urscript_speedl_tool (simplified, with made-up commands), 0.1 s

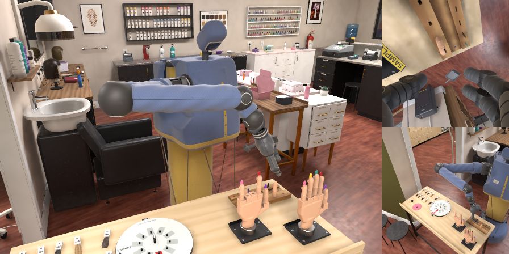R 340 580 1029, 45 87 21, 5 -26 96, 56, tips 0 -40 177, 15 38 178, -15 39 178. Base. Camera 767, -1 36 93, 100 2 0

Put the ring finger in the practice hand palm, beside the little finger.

speedl(in_tool([0.071, -0.011, 0.200, 0.00, 0.01, -0.12]), a=5)
rq_move(161)
set_thumb([0.000, 0.000, 0.000])
set_index([0.000, 0.000, 0.000])
set_middle([0.000, 0.000, 0.000])
set_base([0.000, 0.000, 0.00])
